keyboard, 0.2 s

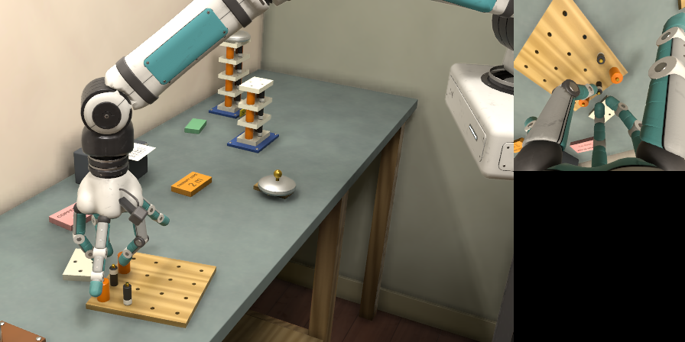R -200 604 941, 0 100 0, -95 0 32, 21, tips 0 -19 147, 112 -36 130, 11 15 146, -11 15 146, -111 -36 131. Camera 673, 2 43 90, 100 -5 0

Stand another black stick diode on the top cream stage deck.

> f16
